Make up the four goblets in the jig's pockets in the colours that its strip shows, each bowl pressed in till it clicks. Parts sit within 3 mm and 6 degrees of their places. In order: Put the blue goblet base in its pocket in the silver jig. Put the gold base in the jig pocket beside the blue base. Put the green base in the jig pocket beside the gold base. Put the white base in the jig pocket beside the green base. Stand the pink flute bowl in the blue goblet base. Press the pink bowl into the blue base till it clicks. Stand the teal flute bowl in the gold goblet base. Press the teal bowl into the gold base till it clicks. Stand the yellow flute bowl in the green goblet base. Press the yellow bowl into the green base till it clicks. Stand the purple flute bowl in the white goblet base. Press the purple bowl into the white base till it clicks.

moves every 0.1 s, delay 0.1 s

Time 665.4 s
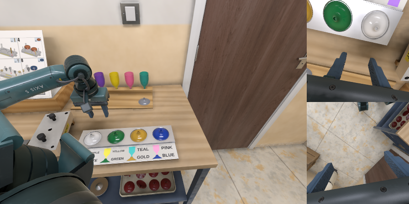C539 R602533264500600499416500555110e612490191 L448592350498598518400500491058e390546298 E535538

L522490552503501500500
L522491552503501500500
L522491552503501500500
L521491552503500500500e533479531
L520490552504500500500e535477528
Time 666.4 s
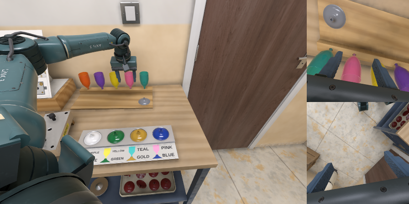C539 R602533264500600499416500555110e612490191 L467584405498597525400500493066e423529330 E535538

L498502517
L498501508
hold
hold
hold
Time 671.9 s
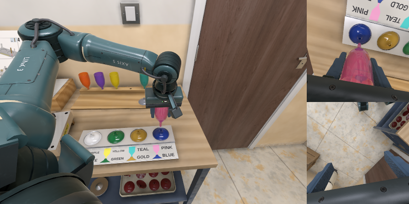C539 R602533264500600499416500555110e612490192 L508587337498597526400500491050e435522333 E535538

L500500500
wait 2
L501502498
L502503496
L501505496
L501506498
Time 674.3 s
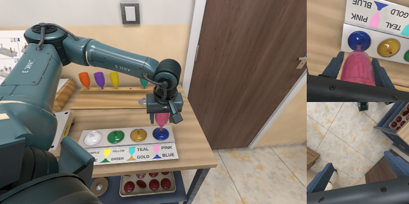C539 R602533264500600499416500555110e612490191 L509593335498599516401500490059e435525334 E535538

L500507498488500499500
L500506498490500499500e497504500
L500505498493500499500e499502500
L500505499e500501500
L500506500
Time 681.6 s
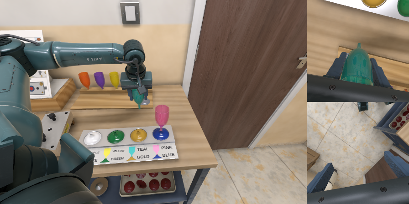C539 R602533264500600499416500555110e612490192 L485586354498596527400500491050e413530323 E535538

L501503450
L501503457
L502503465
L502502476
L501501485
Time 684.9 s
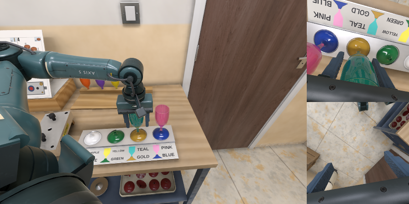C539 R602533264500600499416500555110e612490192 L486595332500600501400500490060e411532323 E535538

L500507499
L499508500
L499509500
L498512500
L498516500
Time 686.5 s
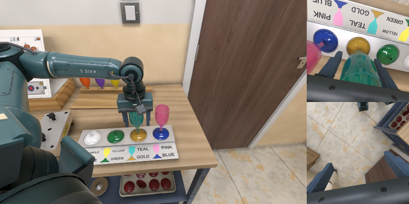C539 R602532264500600499416500555110e612490192 L486592338500600500400500490067e412532323 E535538

L494488548
L489490550
L481492548502498500500
L475494546504495500500
L470495544505494501500
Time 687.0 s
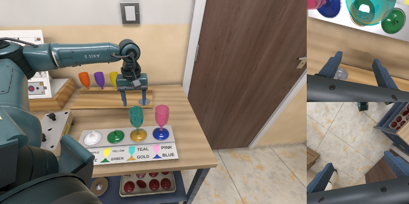C539 R602533264500600499416500555110e612490192 L476587363500600503401501486067e412532323 E535538

L469495543505494501500
L469496542505494501500e496499497
L468496542505494501500
L468495542506494501500
L468496542506493502500
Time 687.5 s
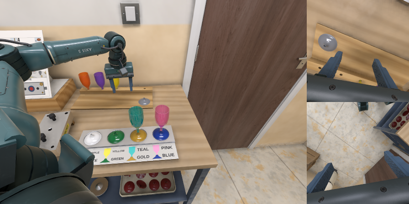C539 R602533264500600499416500555110e612490191 L459585385498599512403501475067e410532322 E535538

L471498542505495501500
L475499543503497501500
L481500539
L488501533
L493502523
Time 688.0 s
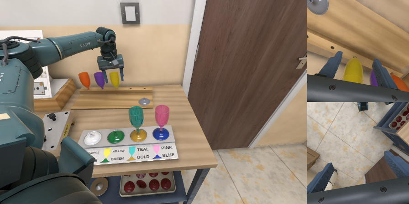C539 R602533264500600499416500555110e612490191 L448585404496599514404500471067e417531327 E535538

L497502515
L499500507
L500500502
hold
hold
L499503502
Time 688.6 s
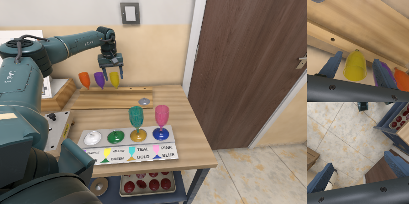C539 R602533264500600499416500555110e612490191 L448585406496599515404500471067e421531329 E535538

L499507505500500500497
L498513509
L497517512501500500500
L496518512
L497516511
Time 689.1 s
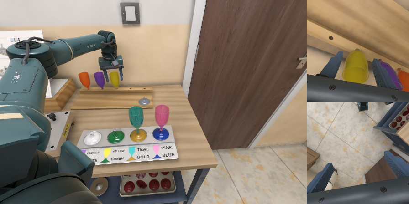C539 R602533264500600499416500555110e612490191 L446592411496599515404500471064e425534331 E535538

L498513508
L499509506
hold
L500501501
hold
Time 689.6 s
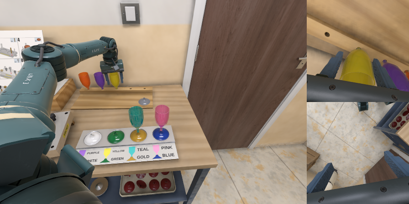C539 R602533264500600499416500555110e612490191 L446596414496599516404500471064e428536333 E535538

L499500500500500500484
L500500500
hold
hold
hold
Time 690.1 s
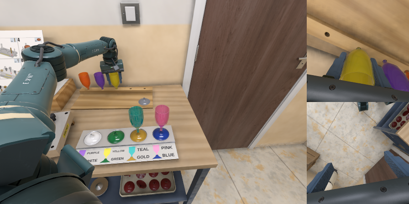C539 R602533264500600499416500555110e612490191 L446596414496599516404500471050e428536333 E535538

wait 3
L500496500
L500490500e501493500
L500481499
L500476496
L500479484
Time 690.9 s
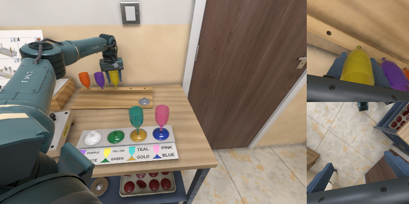C539 R602533264500600499416500555110e612490191 L446590413496599516404500472050e427532332 E535538

L501487472
L501494459
L502498451
L506499447499501500500
L510499448499503500500
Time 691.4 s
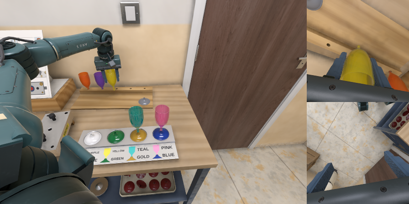C539 R602533264500600499416500555110e612490192 L447585395496599516404500472050e408533320 E535538

L514500449499506500500
L517502449499508500500
L519501450499509500500
L519501450499510500500
L517502449499508500500
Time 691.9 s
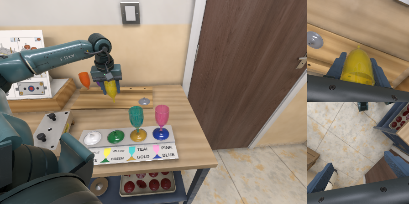C539 R602533264500600499416500555110e612490192 L456585366497599517401500486050e398539311 E535538

L515503448499506500500
L512503448
L509503449
L507503456
L504502463
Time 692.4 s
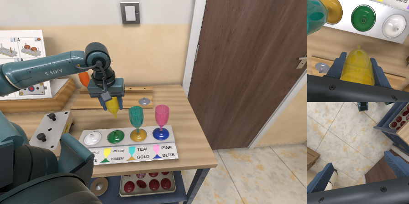C539 R602533264500600499416500555110e612490192 L462586342498599517400500491050e393542305 E535538

L502502474
L501501484
L501501493
hold
hold
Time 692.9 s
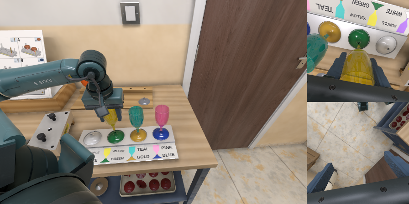C539 R602533264500600499416500555110e612490192 L463587332498599516400500491050e392543303 E535538

L500500500
hold
L501503498
L501506497
L501507497
L500507499
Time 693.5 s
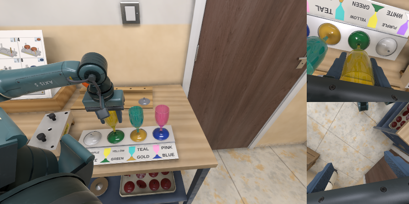C539 R602533264500600499416500555110e612490191 L464589331498599516400500491050e392543303 E535538

L500507500
L500506500
hold
hold
L500503500
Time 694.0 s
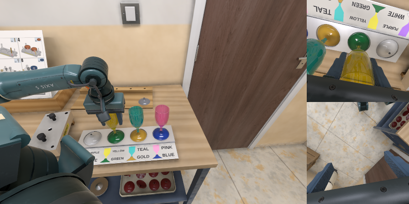C539 R602533264500600499416500555110e612490192 L464590331498599516400500491050e392543303 E535538

hold
L500500500
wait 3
L500500501500500500510
hold
L500500500
hold
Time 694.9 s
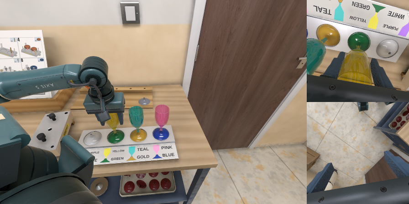C539 R602533264500600499416500555110e612490191 L464590331498599516400500491059e392543303 E535538

hold
L500503500499500500500
L500505499497500499500
L500508499494500499500
L499509498491500499500
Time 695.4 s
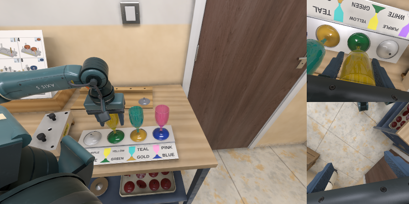C539 R602533264500600499416500555110e612490192 L464592331499599511400500491059e392544303 E535538

L500509498491500500500
L500508498492500499500
L500507499494500499500
L500506499
L500507499
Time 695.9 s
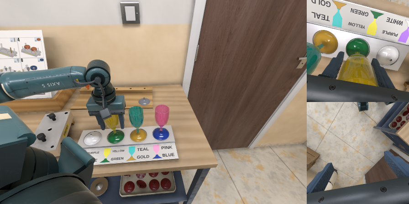C539 R602533264500600499416500555110e612490191 L464596330501600499400501491059e393543304 E535538

L500508500
L499511499
L499515499
L498519499
L498522499
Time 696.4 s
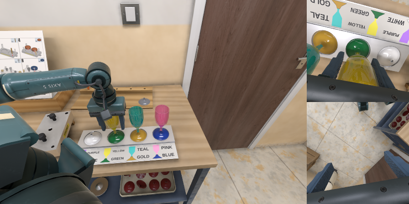C539 R602533265500600500416500555110e612490192 L464597331501600501400501491059e392543304 E535538

L498522498
hold
hold
hold
L498517498498500501507
L498512499
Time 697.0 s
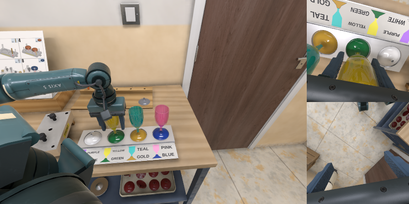C539 R602533264500600500416500555110e612491192 L464597331501600501400501491065e392543304 E535538

L499500501
L499488506
L499483524
L497484540
L494488550
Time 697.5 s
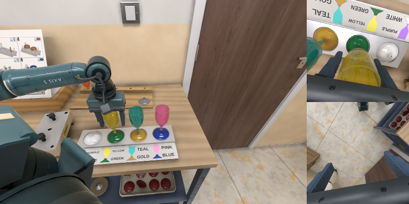C539 R602532264500600499416500555110e612490192 L463592337500600499400500491066e395542307 E535538

L490491551
L484492550503496500500
L478494548505492501500
L473495547507491502500
L471496546507491502500
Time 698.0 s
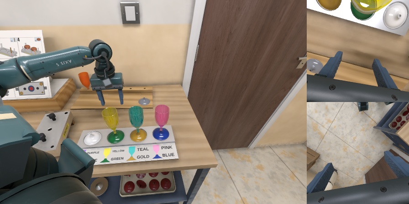C539 R602533264500600500416500555110e612490192 L455588362499600503401500484066e398540311 E535538

L471495546506491502500
L471495546506491502500
L473496542507490502500e507494506
L474497540508489502500e508493506
L475497541506492501500
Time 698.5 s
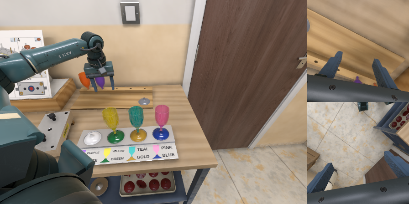C539 R602533264500600500416500555110e612490191 L438586387494599514406500465066e402538315 E535538

L477498543503496501500
L481501539
L485502532
L490502523501500500500
L495501514
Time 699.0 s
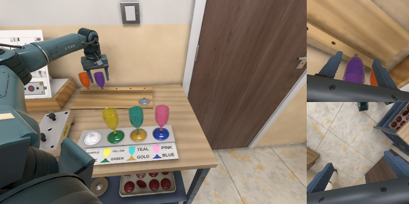C539 R602533264500600499416500555110e612490191 L429585404493598516408500462066e412534323 E535538

L498501506
L500500502
hold
hold
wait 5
L499503502
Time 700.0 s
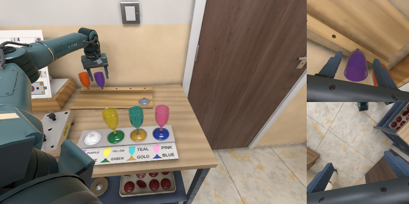C539 R602533264500600499416500555110e612490192 L428585407493598517408500462066e413534324 E535538

L498507504500500500497
L497512508
L495515511501500500500
L495517511
L495516510
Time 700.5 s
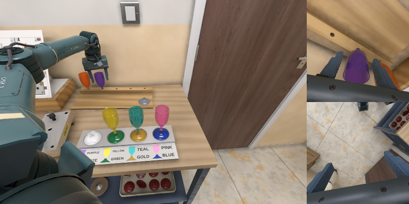C539 R602533264500600499416500555110e612490191 L426591410493598518408500462063e416536327 E535538

L497512508
L498508505
L499504503
hold
L500500500
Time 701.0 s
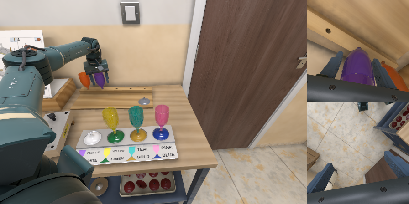C539 R602533264500600499416500555110e612490191 L425596413493598518408500462063e419537329 E535538

L500500499500500500485
hold
L500500500
hold
hold
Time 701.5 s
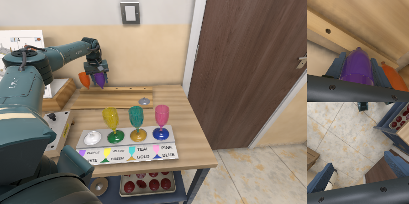C539 R602533264500600499416500555110e612490191 L425596413493598518408500462050e419537329 E535538

L500500500500500500497
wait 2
L500495500
L500489500
L500481499
L500476496
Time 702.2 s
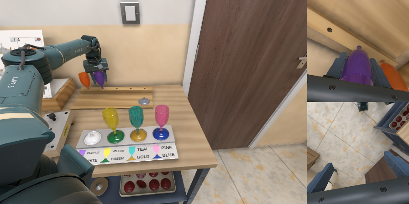C539 R602533264500600499416500555110e612490191 L425590413493598518408500462050e419536328 E535538

L501480484
L502488471
L501495458
L503497451
L505499447499502500500
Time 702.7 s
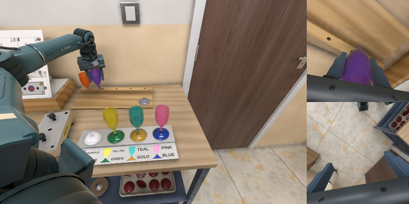C539 R602533264500600499416500555110e612490192 L426585394493598519407500462050e403537316 E535538

L509500447499504500500
L512501448499508500500
L515501447499512500500
L517501448499514500500e482515471
L517502448499514500500e485518473
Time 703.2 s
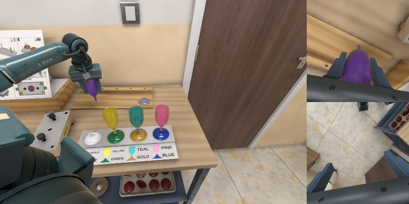C539 R602533264500600499416500555110e612490192 L434585367495598520402500479050e390545300 E535538

L516503448499512500500
L514503447499509500500
L511503446499506500500
L509503449
L506503454
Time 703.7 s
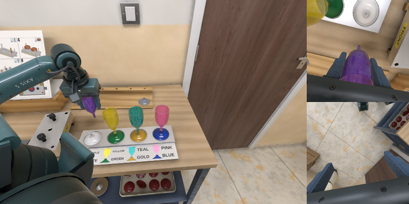C539 R602533264500600499416500555110e612490192 L440586343497598520400499491050e385553286 E535538

L504503463
L502502474
L501501484e498498491
L501501492
hold
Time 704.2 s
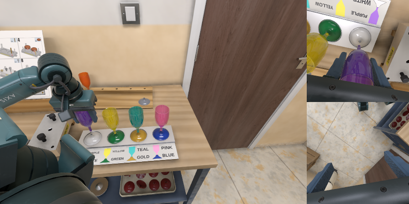C539 R602533264500600499416500555110e612490192 L441587330497598520400499491050e383554278 E535538

hold
L500500501499500500500
hold
L500500500
hold
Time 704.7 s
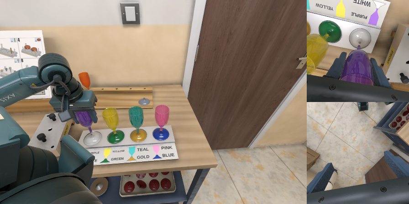C539 R602533264500600499416500555110e612490191 L441587330497598519400499491050e383554279 E535538

L500502497
L500503495
L500505496
L499506499
L499506500
L500505500
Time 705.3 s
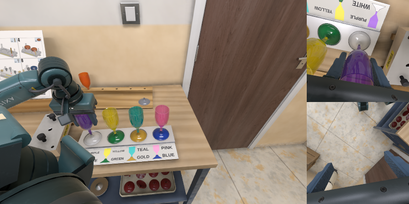C539 R602533264500600499416500555110e612490191 L441590329497598519400499491050e383554277 E535538

L501503500
L500502500
hold
hold
L500501500500500500510
hold
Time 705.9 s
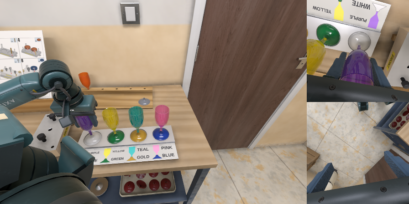C539 R602533264500600499416500555110e612490192 L441591329498598519400499491054e383554276 E535538

hold
hold
hold
L500501500498500500500
L499504499495500499500
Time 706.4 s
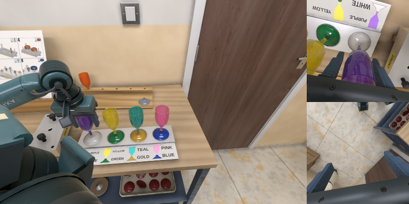C539 R602533264500600499416500555110e612490191 L441591329498598519400499491060e383554277 E535538

L499507499492499499500
L499508499490499499500
L500508499490500499500
L500507499492500499500
L500506499495500499500
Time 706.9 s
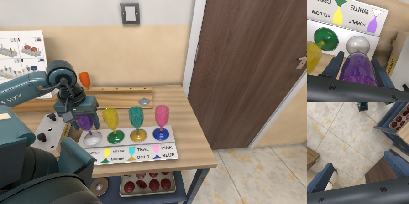C539 R602533264500600499416500555110e612490191 L441595328500600502401500490060e383552280 E535538

L500506499
L500507500
L499508500
L499509500
L499513499
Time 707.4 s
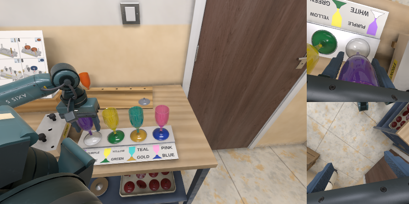C539 R602533264500600500416500555110e612490192 L441597329500600501400501490060e383551280 E535538

L498516499
L498517499e500505497
Le500503498
hold
hold
